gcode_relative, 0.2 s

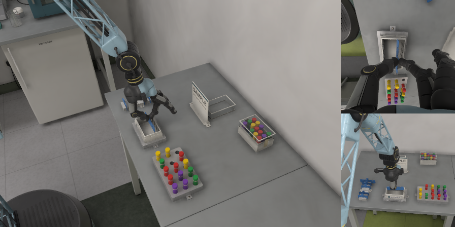R 669 -199 98, 13 -7 -99, 98 -11 14, 0, tips 0 -11 175, 30 96 176, 0 10 177, -30 96 176. Base. Camera 349 -1009 910, 34 65 -68, 86 -50 -5

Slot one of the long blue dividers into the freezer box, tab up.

G91 G1 X0.0 Y-2.3 Z-5.1 A1.8 B-0.4 C0.0 S0.0
